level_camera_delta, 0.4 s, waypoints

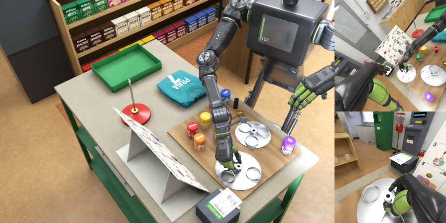R 229 1094 712, 50 84 -21, -39 0 -92, 19, tips 15 24 125, 16 71 125, 6 43 74, -10 40 66, -22 39 60. L 429 753 742, 0 100 0, 98 -1 21, 96, tips 15 12 123, 21 -106 124, 4 -106 125, -13 -107 122, -28 -104 102. Base. Camera 1955, -4 73 69, 100 6 0

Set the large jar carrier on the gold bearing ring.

R500502500500500500491t500505500i500494500m500500500l500500500 L500500500500500500500 B500500500
